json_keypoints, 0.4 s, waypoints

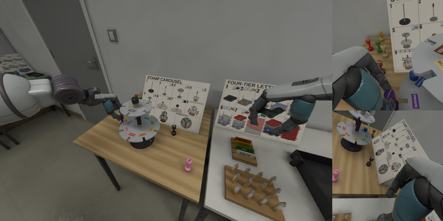R 621 -160 259, 0 0 -100, 52 86 1, 23, tips 21 28 154, 23 88 155, 8 54 92. L 604 451 131, 11 -32 -94, -94 -34 0, 7, tips 21 -38 152, 24 -75 154, 9 -56 78. Base. Head 22 35. Camera 256 34 499, 76 31 -57, 38 -92 0
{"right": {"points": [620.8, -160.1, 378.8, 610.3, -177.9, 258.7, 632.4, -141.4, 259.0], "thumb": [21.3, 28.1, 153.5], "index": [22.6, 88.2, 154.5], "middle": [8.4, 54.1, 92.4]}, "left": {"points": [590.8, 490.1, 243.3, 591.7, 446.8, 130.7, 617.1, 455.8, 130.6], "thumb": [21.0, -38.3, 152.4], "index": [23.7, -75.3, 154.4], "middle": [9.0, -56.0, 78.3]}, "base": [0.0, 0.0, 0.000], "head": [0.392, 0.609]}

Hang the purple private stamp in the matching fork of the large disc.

{"right": {"points": [620.9, -160.2, 378.8, 610.4, -177.9, 258.7, 632.4, -141.5, 258.9], "thumb": [21.3, 27.6, 153.1], "index": [22.7, 87.8, 154.5], "middle": [8.4, 54.2, 92.7]}, "left": {"points": [589.7, 480.0, 241.0, 593.8, 437.7, 128.3, 612.6, 444.4, 128.3], "thumb": [24.3, -63.1, 143.8], "index": [27.9, -51.1, 144.7], "middle": [9.0, -56.1, 78.2]}, "base": [-0.1, -0.1, 0.000]}
